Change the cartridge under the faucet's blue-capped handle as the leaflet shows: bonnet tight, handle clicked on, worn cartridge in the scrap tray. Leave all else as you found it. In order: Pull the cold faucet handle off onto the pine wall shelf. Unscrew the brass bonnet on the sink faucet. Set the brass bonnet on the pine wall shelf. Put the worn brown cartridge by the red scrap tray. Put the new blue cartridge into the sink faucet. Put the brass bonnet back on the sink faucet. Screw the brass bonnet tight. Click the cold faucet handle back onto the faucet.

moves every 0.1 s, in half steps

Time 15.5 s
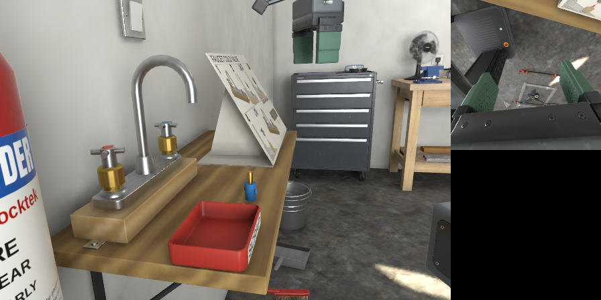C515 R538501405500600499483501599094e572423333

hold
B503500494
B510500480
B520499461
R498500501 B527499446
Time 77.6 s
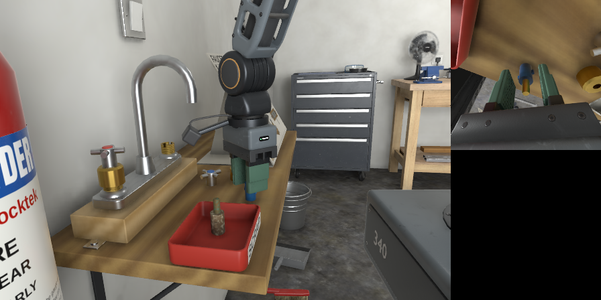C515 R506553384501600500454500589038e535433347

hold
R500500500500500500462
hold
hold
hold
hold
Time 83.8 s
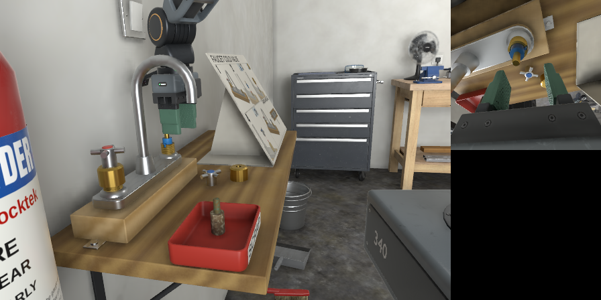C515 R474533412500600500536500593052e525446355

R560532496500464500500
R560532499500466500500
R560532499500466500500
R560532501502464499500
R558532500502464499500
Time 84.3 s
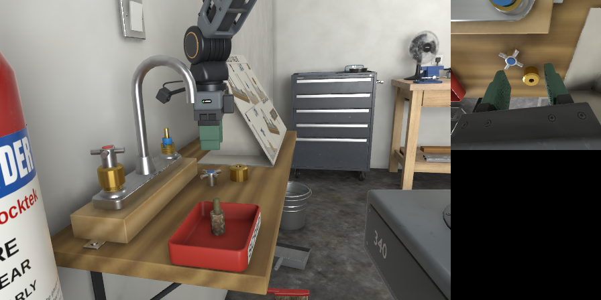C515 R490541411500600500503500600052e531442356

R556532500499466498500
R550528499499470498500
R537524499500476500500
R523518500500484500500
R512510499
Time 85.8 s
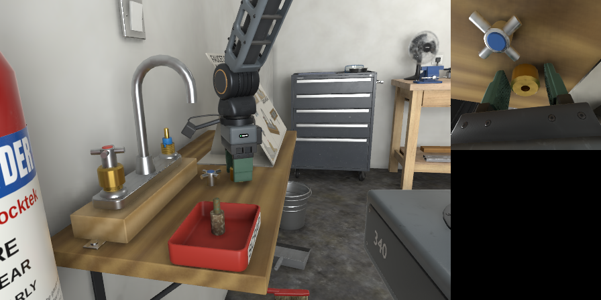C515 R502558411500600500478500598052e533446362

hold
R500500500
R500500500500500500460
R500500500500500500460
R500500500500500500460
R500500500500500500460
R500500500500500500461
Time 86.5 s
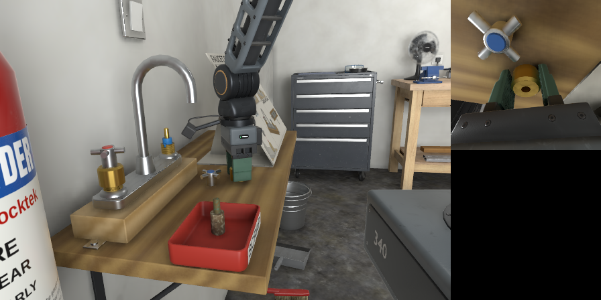C515 R502558411500600500478500598037e533447362

hold
hold
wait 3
R500482500
R496462501502496499500
R481438508502484499500
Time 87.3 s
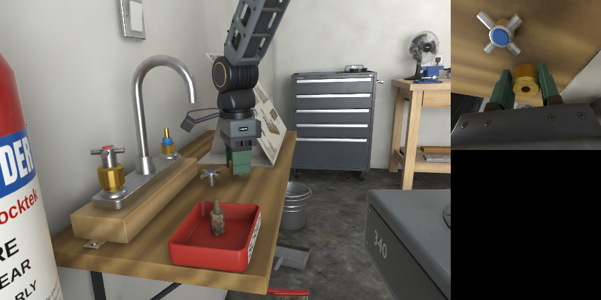C515 R501553412500600500476500597037e533445360

R463422514500474500500
R446416515500468500500
R430418512500464500500
R418428506500464500500
R410438502500466500500
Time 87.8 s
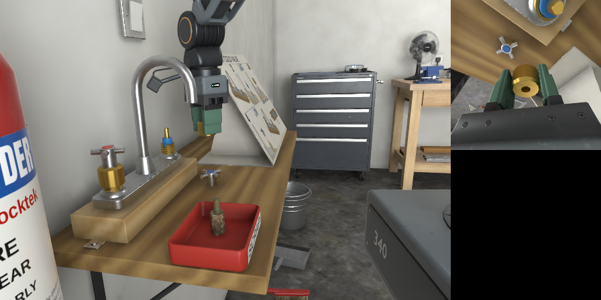C515 R484532414500600500447500585037e530442355

R406452497500466500500
R409466495500468500500
R429486494498476501500
R452502497498484501500
R477506500501492502500
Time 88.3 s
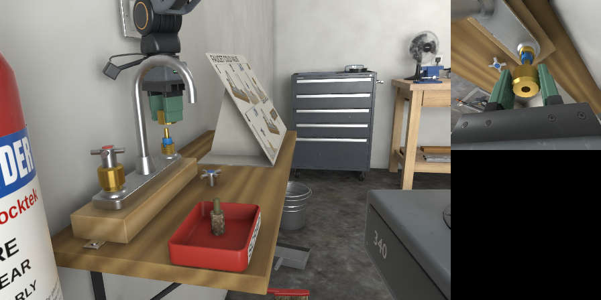C515 R465527413500600500430500571037e521449356

hold
hold
hold
R500502500
R500506500
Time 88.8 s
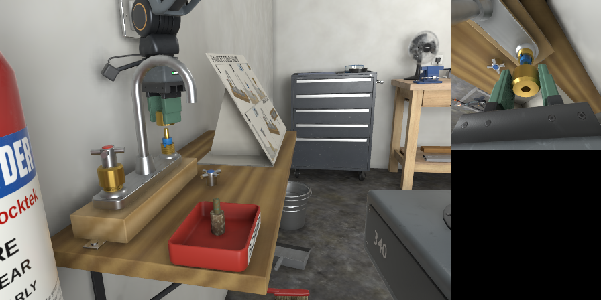C515 R465527413500600501429500571037e521449356

R500516500
R501522502
R501526502
R500526500
R500526500
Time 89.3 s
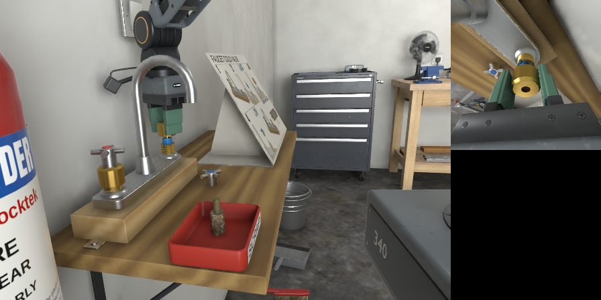C515 R465533414500600501430500571037e520452357

R500526500
R500526500
R500524500500504500500
R500514500500528500500
R500504500498556501500
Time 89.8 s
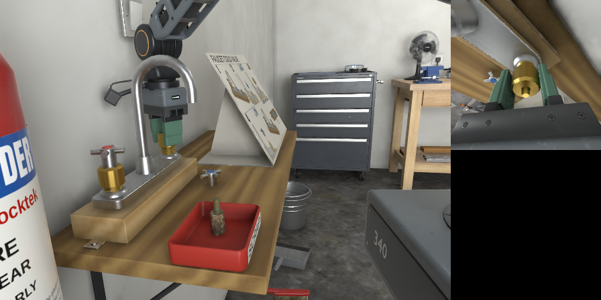C515 R465538414500600500440500580037e519454358

R502504499498584501500
R500504500500604500500
R500504500500612500500
R500504500501614502500
R500504500501614502500
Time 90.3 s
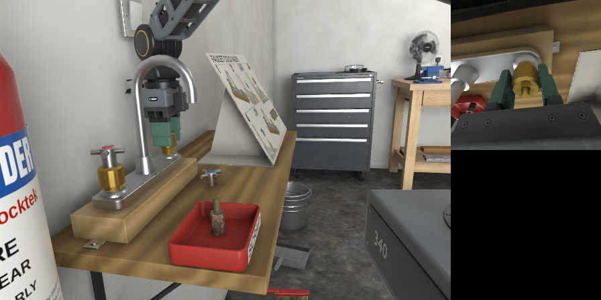C515 R465538413500600500530500595037e519454358

R500504500500614503500
R500504500498614501500
R501504502500610500510
R501504502500578500500
R501504502500542500500
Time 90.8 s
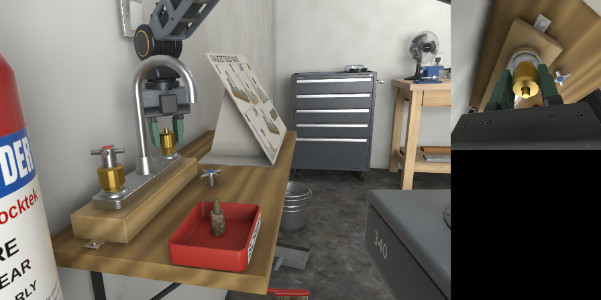C515 R465538413500600500592500539038e519454358

R501504502500518500500
hold
hold
hold
hold
R500498500500456500500
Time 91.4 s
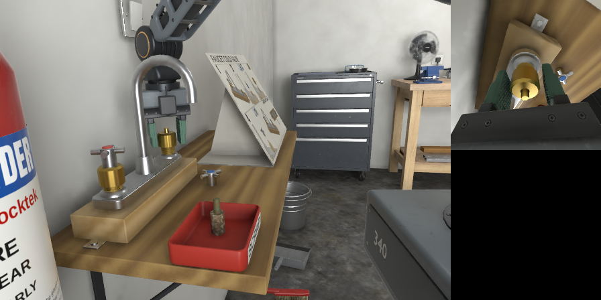C515 R465539414500600500593500537047e519454358

R500498500500414500500
R500500500500398500500
R500502500499398498500
R500500500500396497500
R499500498502396499500
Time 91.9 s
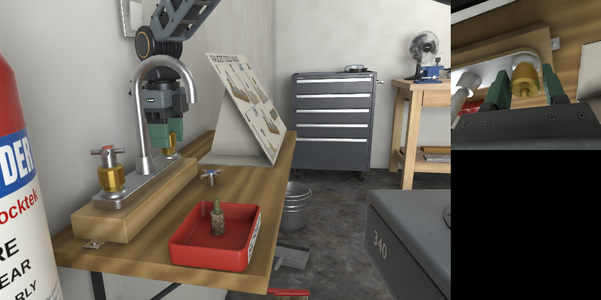C515 R465539414500600500524500597047e519455358

R499500498500396500500
R502500499500396500500
R501500502500396500500
R500498500502400499481
R500498500502430499500
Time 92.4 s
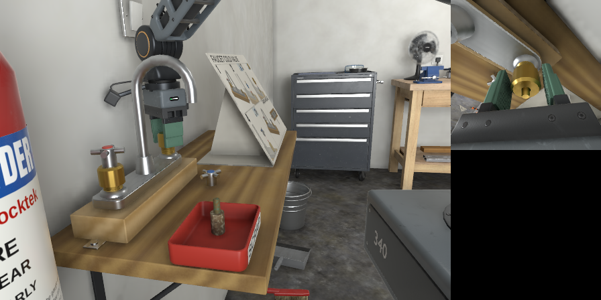C515 R465539413500600500437500578047e519454358

R500498500500466500500
R500498500500512500500
R502498499500552500500
R500498500500584500500
R500498500498604501500
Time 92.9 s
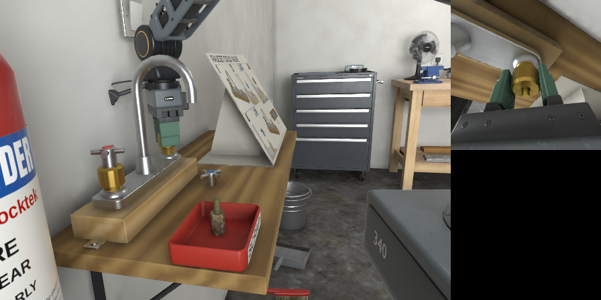C515 R465539414500600500470500595036e519454358

R500498500500612503500
R500498500501614502500
R500498500501614502500
R500498500501612502500
R500498500501612502500
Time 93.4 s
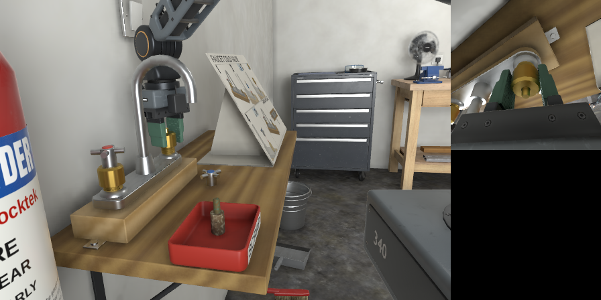C515 R465539413500600500567500574036e519454358

R500498500500606503511
R501498502500576503500
R501498502500536500500
R501498502500488500500
R499502498500448500500
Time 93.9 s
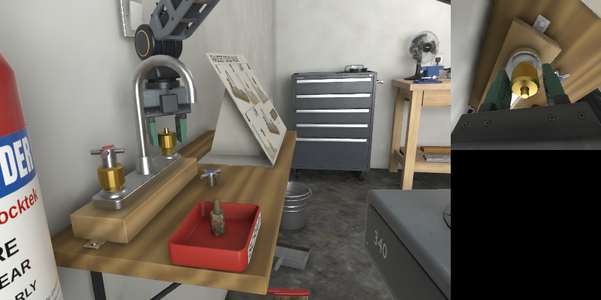C515 R465538414500600500588500547047e519454358

R499502498500416500500
R500500500500396500500
R500500500500390500500
R500500500500388500500
R500500500502386499500
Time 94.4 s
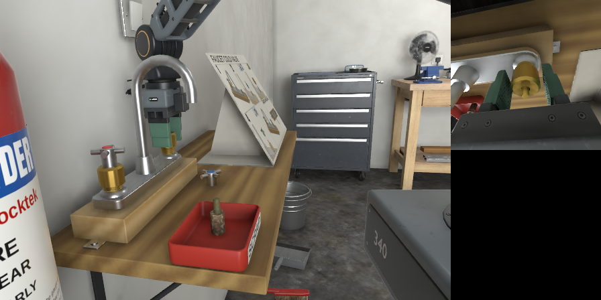C515 R465539414500600500512500599047e519454358

R500500500502388499500
R500500500502388499500
R500500500499394498481
R500500500499424498500
R500500500500464500500
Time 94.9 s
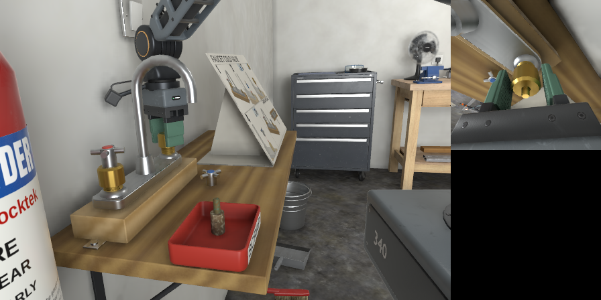C515 R465539414500600500433500574041e519454358

R500500500501512502500
R500500500500552500500
R500500500500584500500
R500500500501604502500
R500500500501612502500
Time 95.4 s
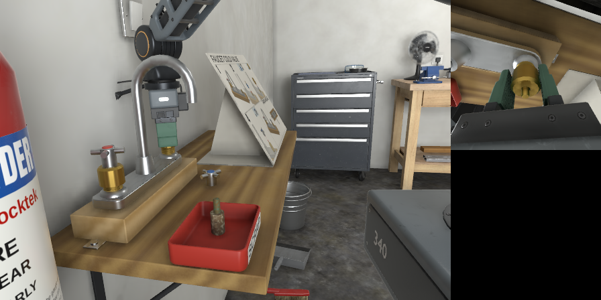C515 R465539413500600500490500600037e519454358

R500498500501612502500
R500498500501612502500
R500498500501612502500
R500498500501614502500
R500498500501608502510
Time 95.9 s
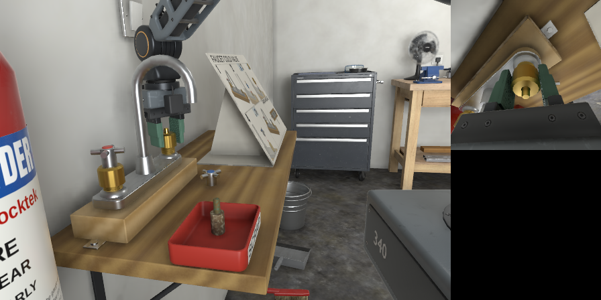C515 R465539413500600500581500559037e519454358

R501498502501576502500
R501498502501536502500
R501498502500488500500
R500502500500448500500
R499502498500416500500
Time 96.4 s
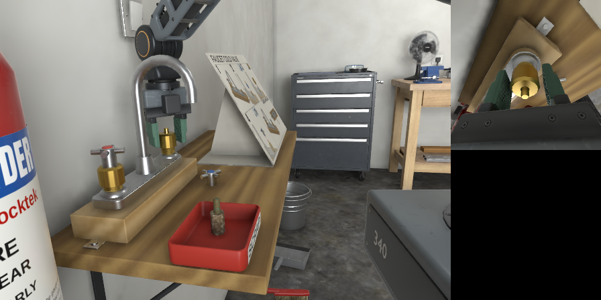C515 R465539414500600500580500559047e519454358

R500500500500396500500
R500500500502388499500
R500502500502388499500
R499500498500386497500
R500500500499386498500
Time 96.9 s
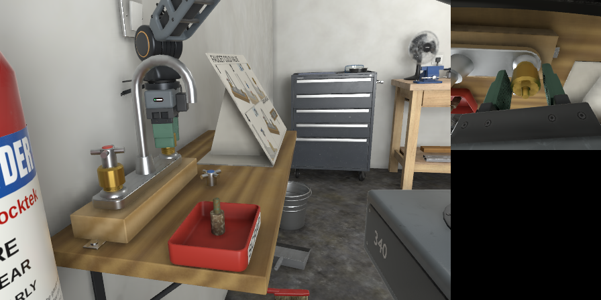C515 R465539413500600500491500600047e519454358

R500500500500386500500
R500500500500394500481
R500498500502426499500
R500500500502464499500
R500500500500512500500
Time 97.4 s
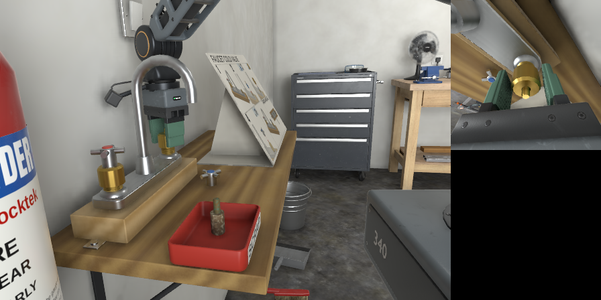C515 R465539413500600501432500574042e519454358

R500500500498552501500
R500500500498584501500
R500500500500602500500
R500500500500610500500
R500500500501614502500
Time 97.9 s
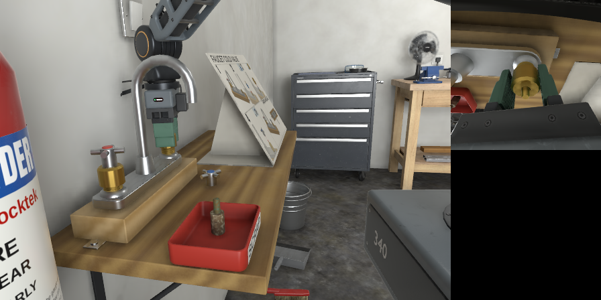C515 R465539413500600500510500599036e519454358

R500500500501614502500
R500500500501614502500
R500500500501614502500
R501500502501606502511
R501500502501574502500
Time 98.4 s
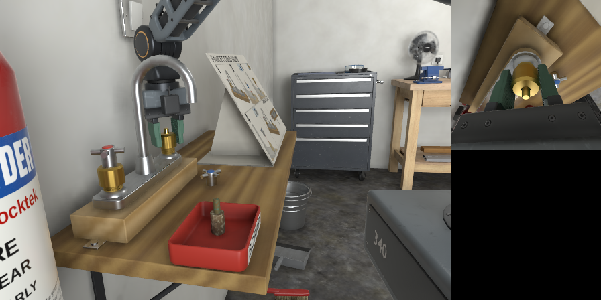C515 R465539413501600500589500545036e519454358

R501498502501540502500
R500498500501516502500
hold
R500500500500500500500
R500500500
hold
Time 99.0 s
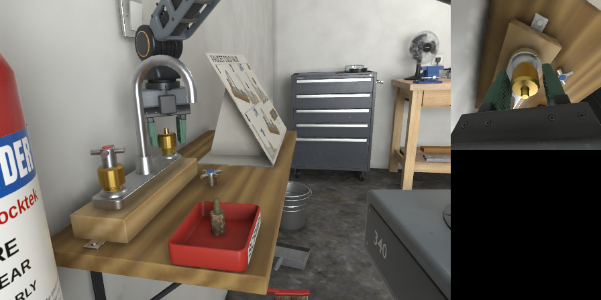C515 R465539414500600500594500535047e519454358

hold
hold
R500500500500458500500
R500500500500416500500
R500500500500398500500
R500500500502396499500
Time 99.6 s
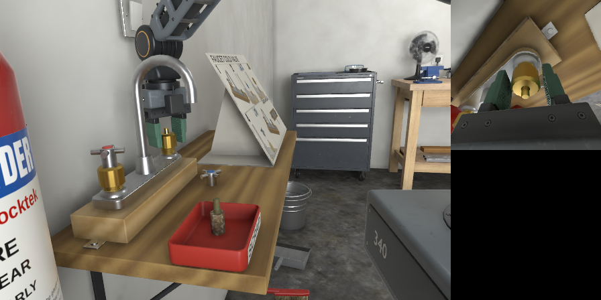C515 R465539413500600500566500575047e519454358

R500500500502396499500
R500500500499396498500
R500500500499396498500
R500500500502396499500
R500500500502396499500
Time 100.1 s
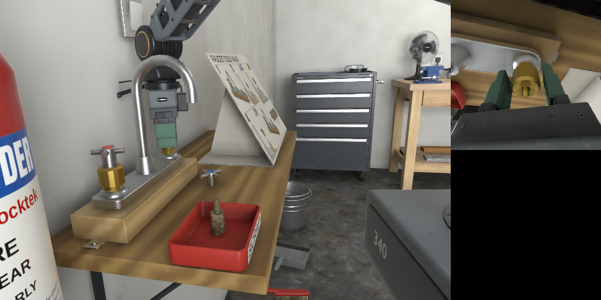C515 R465539413500600500477500597047e519454358

R500500500500402500481
R500500500500430500500
R500500500500466500500
R500500500500512500500
R500502500500552500500
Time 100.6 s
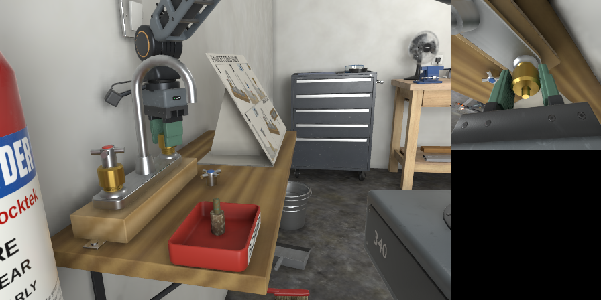C515 R465539413500600500436500576038e519454358

R502502499500584500500
R502502499500604500500
R500502500500612500500
R500502500498612501500
R500500500500612503500
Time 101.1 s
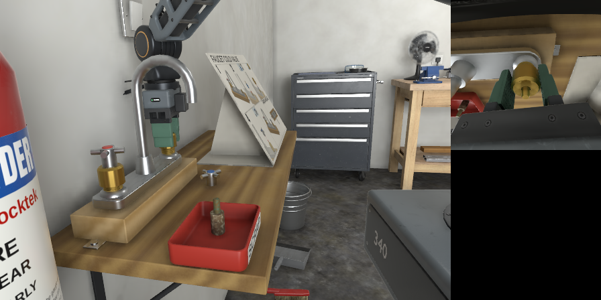C515 R465539413500600500521500598037e519454358

R500500500501612502500
R500500500500614500500
R501500502498608501510
R501500502501576502500
R501500502501536502500
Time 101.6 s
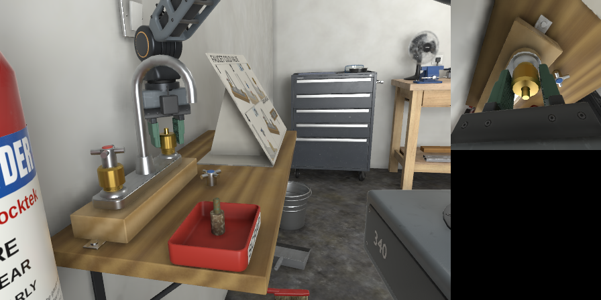C515 R465539414500600500591500541043e519454358

R500500500500488500500
R500500500500450500500
R499502498500418500500
R500500500499396498500
R500500500499388498500
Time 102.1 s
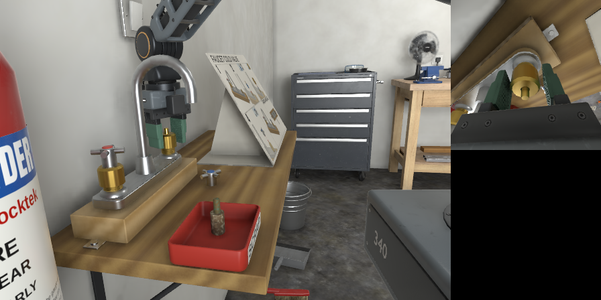C515 R465539413500600500560500580047e519454358

R500500500500388500500
R500500500502388499500
R500500500502386499500
R500500500500386500500
R500500500500394500481
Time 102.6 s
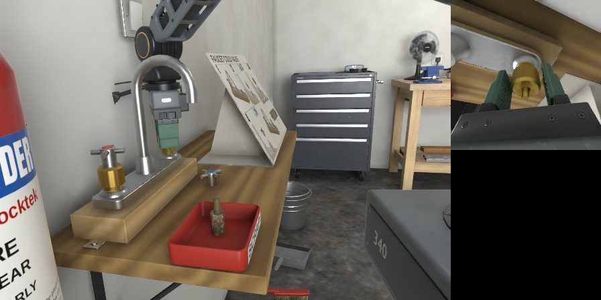C515 R465539414500600500461500592047e519454358

R500498500500424500500
R499500498500464500500
R500500500500512500500
R500500500500552500500
R500500500500584500500
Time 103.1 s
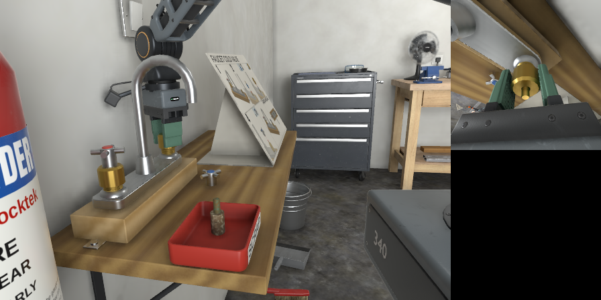C515 R465539414500600500445500584036e519454358

R500500500500602500500
R500500500501610502500
R500500500501614502500
R500500500501614502500
R500500500501614502500
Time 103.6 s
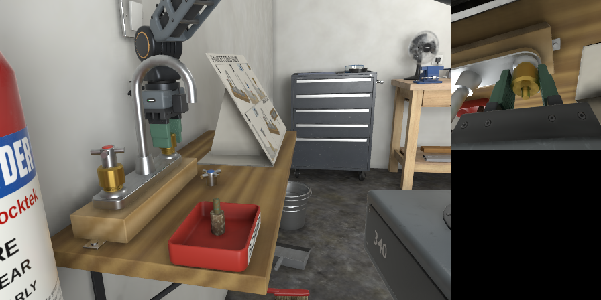C515 R465539413500600500541500591036e519454358

R500500500501614502500
R500500500501608502511
R501500502501574502500
R501500502501536502500
R500500500500488500500
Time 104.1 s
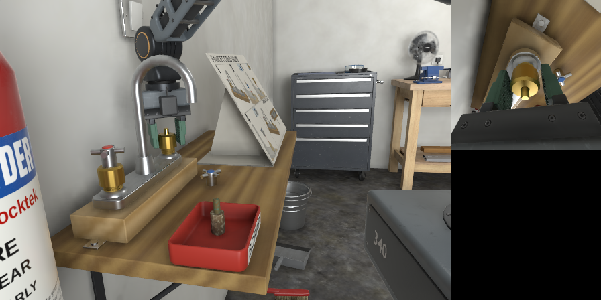C515 R465539413500600500593500538047e519454358

R500500500500450500500
R500500500500418500500
R500500500500398500500
R500500500500388500500
R500500500502386499500
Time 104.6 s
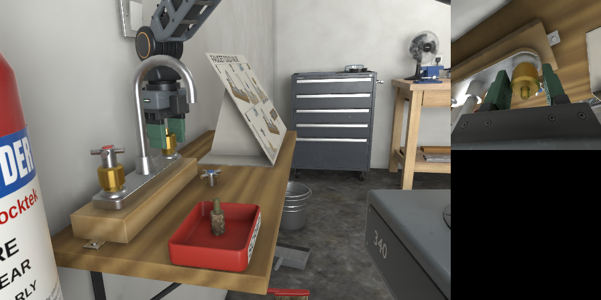C515 R465539413500600500542500591047e519454358

R500500500502386499500
R499500498502386499500
R498500501499386498500
R500500500499394498481
R500500500500426500500
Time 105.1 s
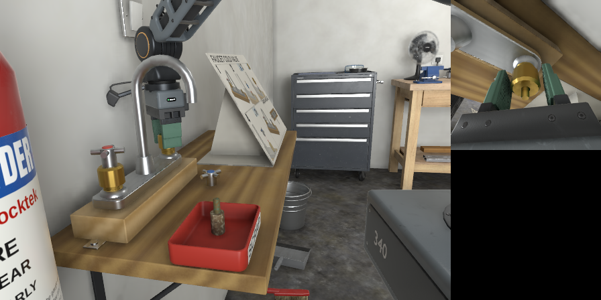C515 R465539414500600500444500583047e519455358

R500500500501464502500
R500500500500510500500
R500500500500550500500
R500500500500584500500
R500500500500604500500
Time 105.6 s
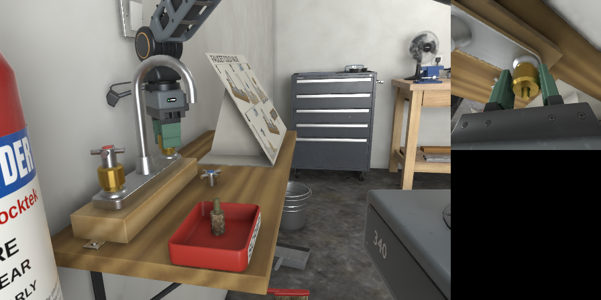C515 R465539414500600500461500592037e519455358

R500500500500612500500
R500498500501612502500
R500498500501612502500
R500498500501614502500
R500498500501614502500
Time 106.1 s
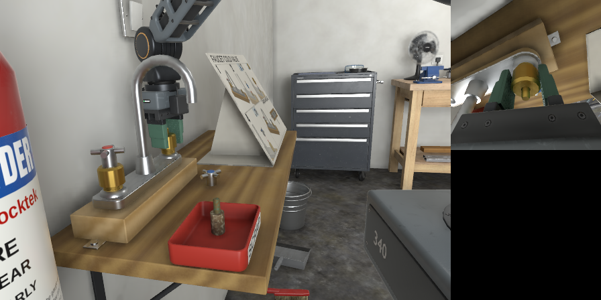C515 R465539413500600500559500581037e519454358

R500498500500606503510
R501498502501576502500
R501498502500542500500
R501498502500516500500
hold
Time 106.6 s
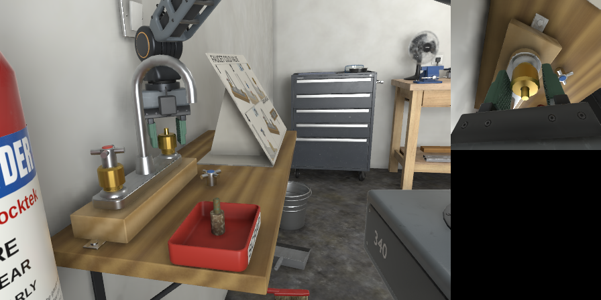C515 R465539414500600500594500535047e519454358

hold
hold
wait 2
R500500500500458500500
R500500500500416500500
R500500500500400500500
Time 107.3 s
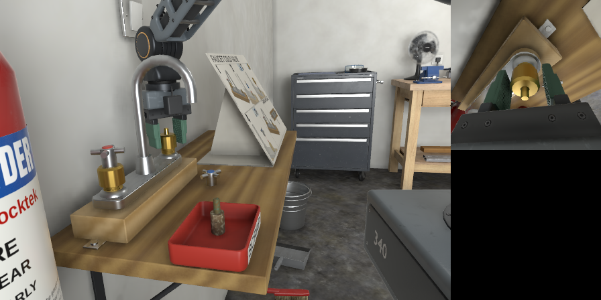C515 R465539414500600500573500568047e519454358

R500500500500398500500
R500500500502398499500
R500500500502398499500
R499500498499398498500
R500500500499398498500
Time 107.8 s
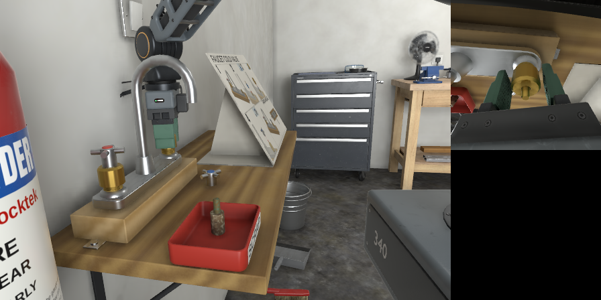C515 R465539413500600500488500599047e519454358

R500500500500396500500
R500500500502402499481
R500500500502430499500
R500502500500466500500
R500500500500510500500
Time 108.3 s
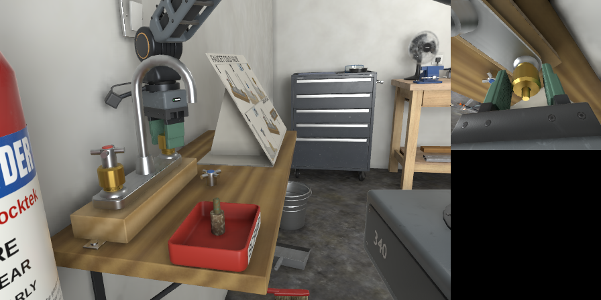C515 R465539414500600500434500575043e519454358

R500500500500546500500
R500500500500580500500
R500500500500602503500
R500500500500610503500
R500500500500614500500
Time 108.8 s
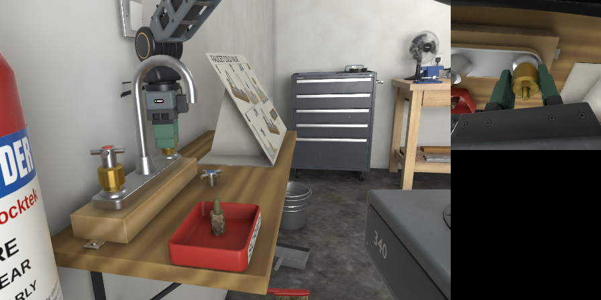C515 R465539413500600500510500599036e519454358

R500500500500614500500
R500500500501614502500
R500500500501612502500
R500498500500608503511
R501498502500576503500
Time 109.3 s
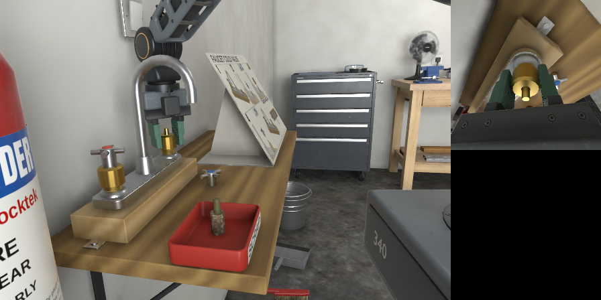C515 R465539413500600500589500545036e519454358

R501498502500536500500
R501500502500492500500
R500502500500454500500
R499502498500420500500
R500500500500398500500
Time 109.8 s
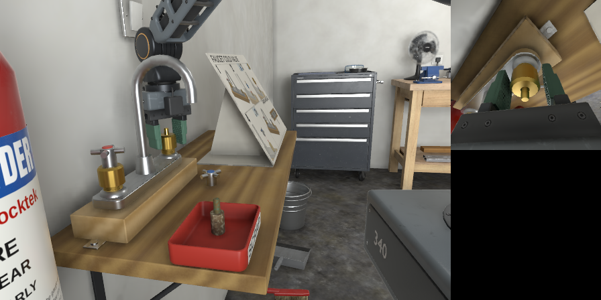C515 R465540413500600500569500572047e519455358

R500500500500388500500
R500500500500388500500
R500500500500388500500
R500498500500386500500
R500498500502386499500
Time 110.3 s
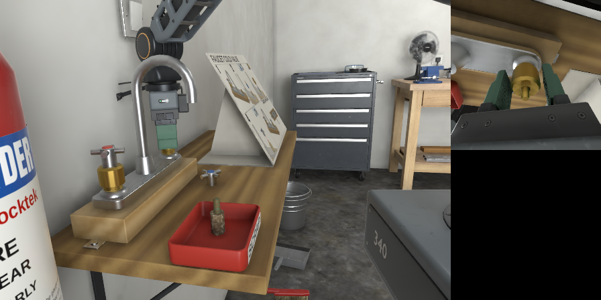C515 R465539414500600500473500596047e519455358

R500500500502394499481
R499500498500424500500
R500500500500464500500
R500500500500510500500
R500500500500546500500
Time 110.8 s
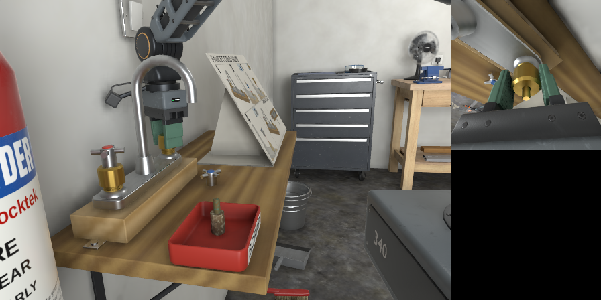C515 R465539414500600500441500581038e519454358

R500500500500578500500
R500500500500602500500
R500500500500612500500
R500500500500612503500
R500500500500614503500
